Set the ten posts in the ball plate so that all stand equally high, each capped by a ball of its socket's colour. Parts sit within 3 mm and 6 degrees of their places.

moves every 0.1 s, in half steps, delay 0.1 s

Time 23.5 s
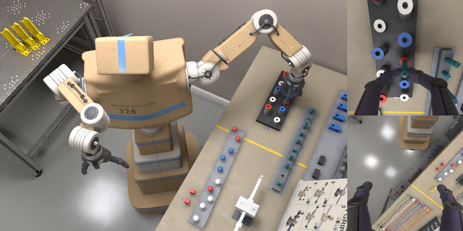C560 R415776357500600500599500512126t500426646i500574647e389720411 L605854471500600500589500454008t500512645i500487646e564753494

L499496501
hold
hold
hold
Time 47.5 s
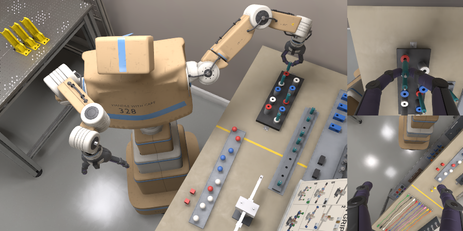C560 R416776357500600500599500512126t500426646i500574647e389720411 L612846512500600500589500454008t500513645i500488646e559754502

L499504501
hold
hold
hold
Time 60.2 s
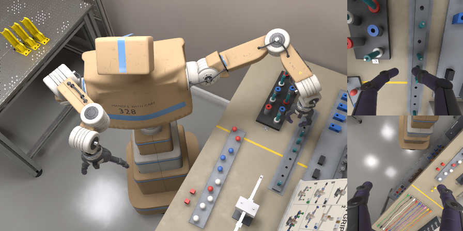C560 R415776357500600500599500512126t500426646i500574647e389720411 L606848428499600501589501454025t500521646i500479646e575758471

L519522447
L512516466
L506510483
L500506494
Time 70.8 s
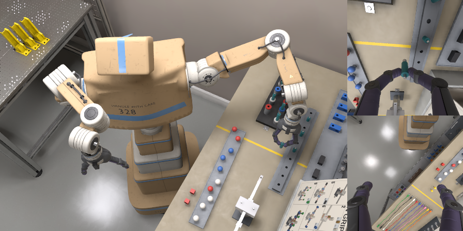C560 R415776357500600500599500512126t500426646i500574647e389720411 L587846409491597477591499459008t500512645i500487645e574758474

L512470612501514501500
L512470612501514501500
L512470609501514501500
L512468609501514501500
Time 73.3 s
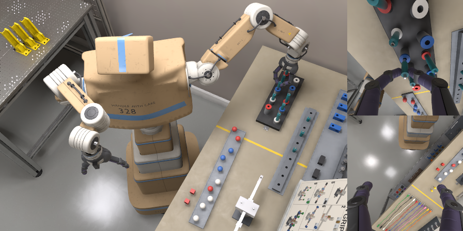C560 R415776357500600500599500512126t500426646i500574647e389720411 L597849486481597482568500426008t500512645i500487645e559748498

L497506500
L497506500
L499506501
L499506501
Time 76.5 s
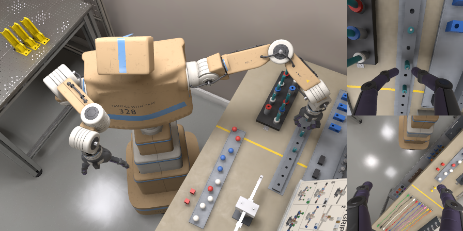C560 R416776357500600500599500512126t500426646i500574647e389720411 L616855429499600500592501461024t500521646i500480647e577760462

L500506494
L497502500
hold
hold
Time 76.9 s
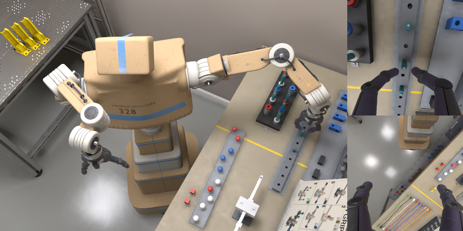C560 R415776357500600500599500512126t500426646i500574647e389720411 L617857427500600500592500462024t500521646i500480647e577763460

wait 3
L496496504
hold
L496496504
hold
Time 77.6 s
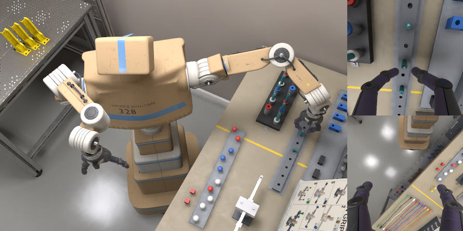C560 R415776357500600500599500512126t500426646i500574647e389720411 L616857427500600500592500462024t500521646i500480647e577763460

hold
L497514503
L496530504
L496534504
L497528503t500495500i500505500
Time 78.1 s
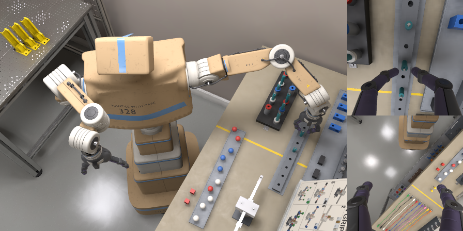C560 R415776357500600500599500512126t500426646i500574647e389720411 L616860427500600500592500462024t500521646i500480647e578765460

L496516501
L497506503i500505500
Lt500495500i500505500
Lt500495500i500505500
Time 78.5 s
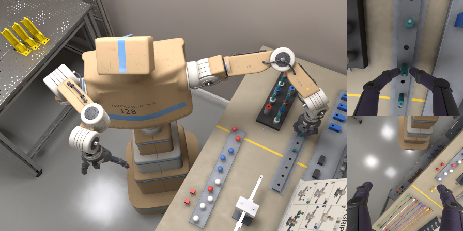C560 R415776357500600500599500512126t500426646i500574647e389720411 L616865427500600500592500462015t500516646i500484647e579768459

Li500505500
L496494504t500497498i500508497
L496482504t500489494i500520490
L496468507t500481490i500529483
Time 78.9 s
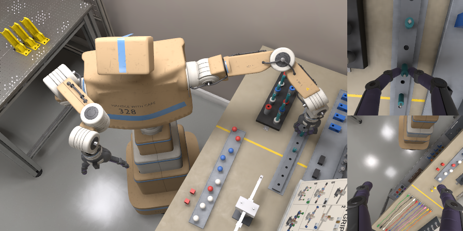C560 R415776357500600500599500512126t500426646i500574647e389720411 L616865427500600500592500462011t500514646i500486648e579768459

L498456527t500480490i500530483
L498454554t500480490
L502460581
L502466602
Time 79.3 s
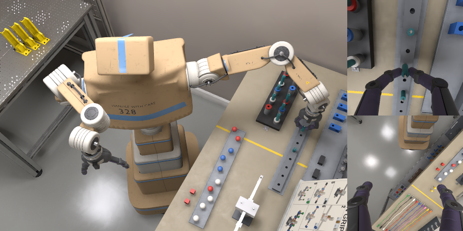C560 R415776357500600500599500512126t500426646i500574647e389720411 L617858432500600500592500462008t500513645i500488646e577762464

L504470612
L504472609
L504472606501500499500
L504472609
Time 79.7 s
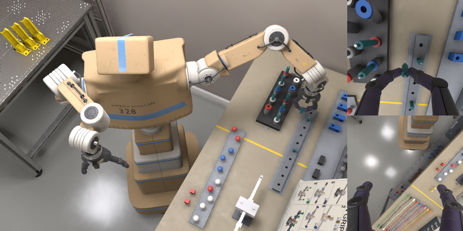C560 R415776357500600500599500512126t500426646i500574647e389720411 L618852454500600499592500462008t500513645i500488646e572754476

L505472608
L505472608
L505474608
L505480602
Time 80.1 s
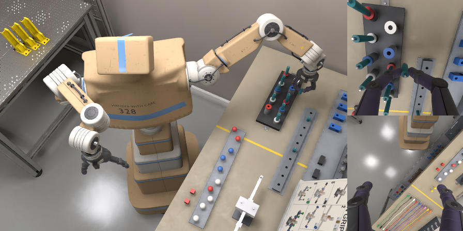C560 R415776357500600500599500512126t500426646i500574647e389720411 L619846477501600500592499462008t500513645i500488646e567749485

L503494588
L501510568
L500516541
L499514517
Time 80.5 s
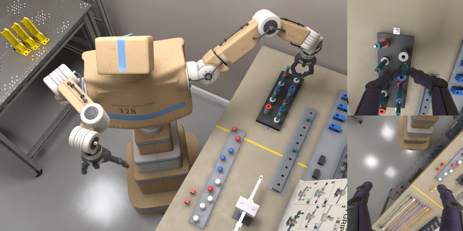C560 R415776357500600500599500512126t500426646i500574647e389720411 L620846496500600499592500462008t500513645i500488646e566751489

L497510506
L497504503
hold
hold
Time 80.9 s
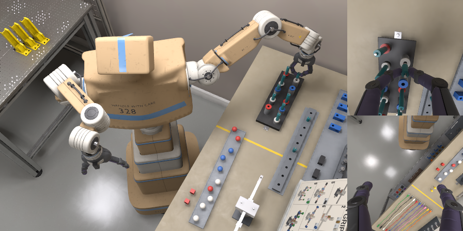C560 R415776357500600500599500512126t500426646i500574647e389720411 L621849498500600500592500462008t500513645i500488646e566753490

hold
hold
hold
L499498499
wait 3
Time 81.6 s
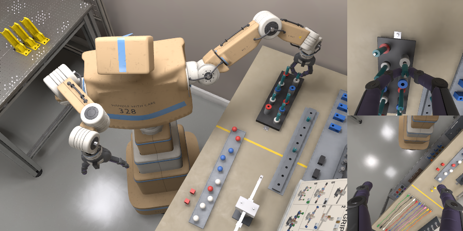C560 R415776357500600500599500512126t500426646i500574647e389720411 L621849497500600500592500462008t500513645i500488646e566753490

L496498501
L497502503
L499506501
L499506501
L496506501
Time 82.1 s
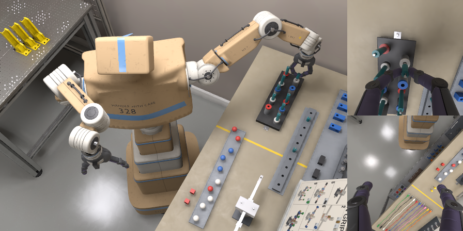C560 R415776357500600500599500512126t500426646i500574647e389720411 L621850497500600500592500462008t500513645i500488646e567753490

L496506501
L499506501
L499506501
L499506501
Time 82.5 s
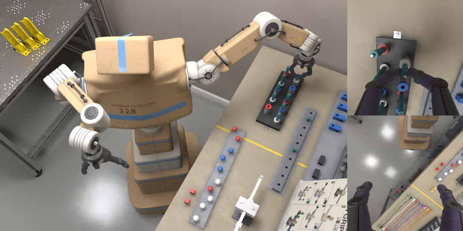C560 R415776357500600500599500512126t500426646i500574647e389720411 L621852497500600500592500462008t500513645i500488646e567755490

L497506503
L497504503
hold
hold
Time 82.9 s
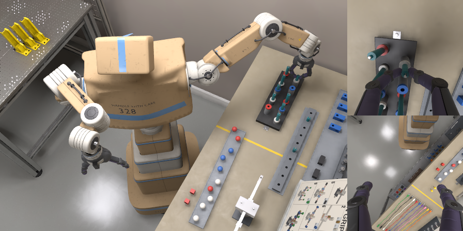C560 R415776357500600500599500512126t500426646i500574647e389720411 L621854498500600500592500462008t500513645i500488646e568756490

hold
L497498500t500490496i500515494
Lt500499500i500501500
Lt500502500i500498500
L497494503t500504500i500496500
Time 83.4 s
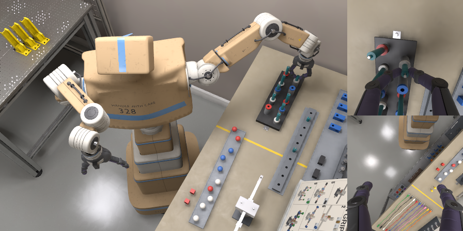C560 R415776357500600500599500512126t500426646i500574647e389720411 L621854497501600500592500462011t500514646i500486647e568756490

L497482503t500506500i500494500
L497468500t500507500i500494500
L498454489500498500500t500504500i500496500
L499446473500496500500
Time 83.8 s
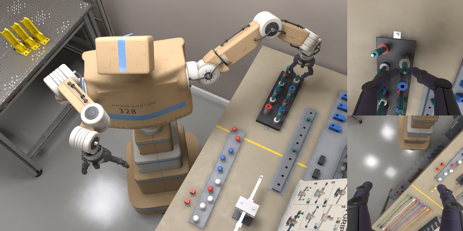C560 R416776357500600500599500512126t500426646i500574647e389720411 L621850497501600500592500462023t500521646i500481646e567754490

L503462448
L509490425499496501500
L511514410499496501500e525520465
L510524406500496500500e527528464
